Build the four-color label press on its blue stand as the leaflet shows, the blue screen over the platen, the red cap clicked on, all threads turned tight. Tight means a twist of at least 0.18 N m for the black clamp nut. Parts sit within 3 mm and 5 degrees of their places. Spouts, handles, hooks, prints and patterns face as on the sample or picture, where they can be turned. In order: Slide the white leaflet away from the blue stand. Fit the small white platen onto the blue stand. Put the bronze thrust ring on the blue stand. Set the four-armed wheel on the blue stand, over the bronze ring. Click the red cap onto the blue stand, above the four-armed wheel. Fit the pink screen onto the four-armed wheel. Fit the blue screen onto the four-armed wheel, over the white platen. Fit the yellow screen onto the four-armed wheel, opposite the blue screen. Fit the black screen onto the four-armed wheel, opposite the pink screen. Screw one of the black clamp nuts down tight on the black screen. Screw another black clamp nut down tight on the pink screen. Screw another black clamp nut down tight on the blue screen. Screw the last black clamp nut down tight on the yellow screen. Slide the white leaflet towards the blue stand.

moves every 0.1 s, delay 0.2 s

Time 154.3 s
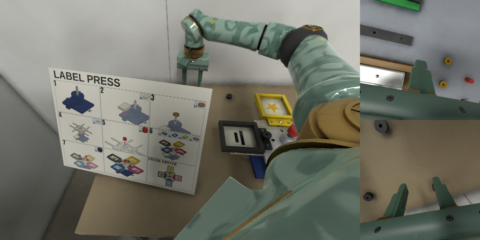C549 R510602386500600500402500519046e568544344 L365579183458591502504500600000e417559123 E457549

R498502505
R495504511
R492507519
R490509526
R490509526
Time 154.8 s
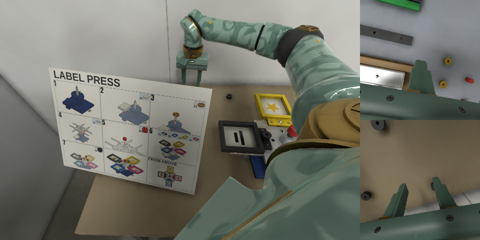C549 R509603388500600500402500519046e566545345 L365579183458591502504500600000e417559123 E457549

R491508522
R494505515
R496503509
R498501505
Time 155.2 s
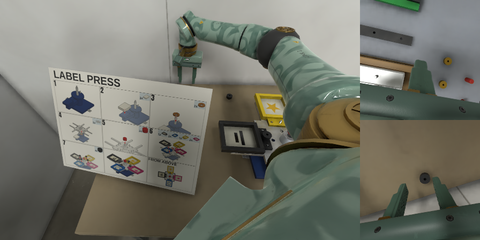C549 R505607399500600499402500519046e555546347 L365579183458591502504500600000e417559122 E457549

hold
hold
hold
R500508499500499500500
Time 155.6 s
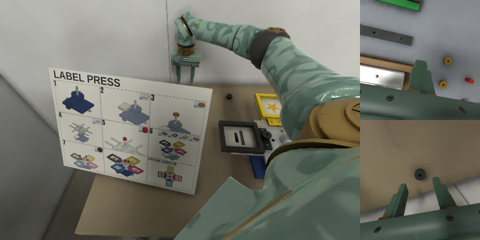C549 R504608401500600500402500519046e552547348 L365579183458591502504500600000e417559122 E457549

R500517499500498500500
R500524500500498500500
R500525500
R501521500
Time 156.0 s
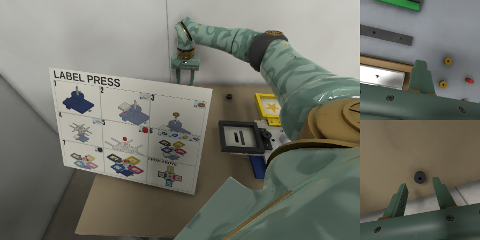C549 R503612401500600500401500517046e551548348 L365579183458591502504500600000e417559123 E457549

R501514500
R500507500
hold
R500500499
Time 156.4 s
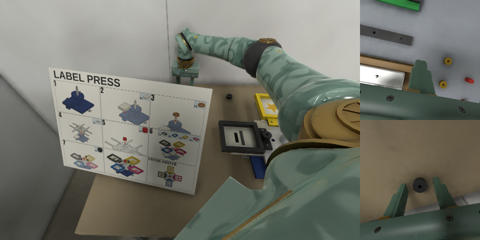C549 R504620401500600500401500517046e550552347 L365579183458591502504500600000e417559122 E457549

hold
R500500500500500500460
R500499500500500500460
R500499500500500500460
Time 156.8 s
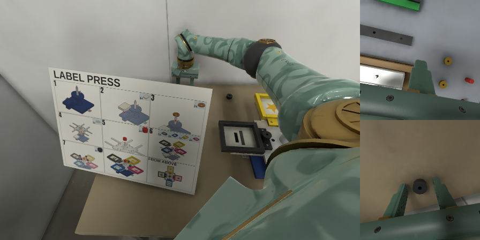C549 R504621401500600500401500517046e550553347 L365579183458591502504500600000e417559123 E457549

hold
hold
hold
R500500499500500500476
